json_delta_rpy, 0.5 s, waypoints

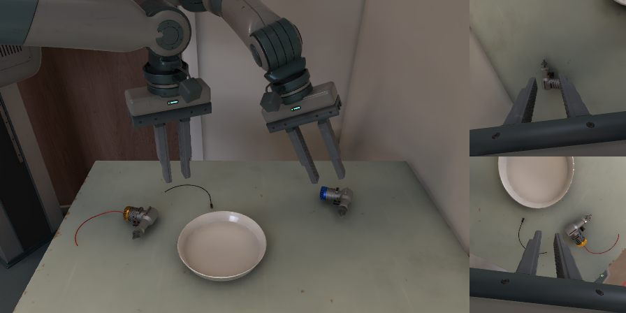R 683 17 107, -1 0 -100, -51 -86 1, 23. L 902 197 88, 44 10 -89, -86 -24 -45, 40. Camera 1088 -371 516, -48 68 -56, 82 58 0

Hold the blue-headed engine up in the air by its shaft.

{"right": {"position": {"x": 3.2, "y": 7.4, "z": -15.2}, "rotation": {"roll": 0.1, "pitch": -0.1, "yaw": -14.6}}, "left": {"position": {"x": 11.2, "y": -7.5, "z": -10.6}, "rotation": {"roll": 1.4, "pitch": -1.3, "yaw": -2.7}}}
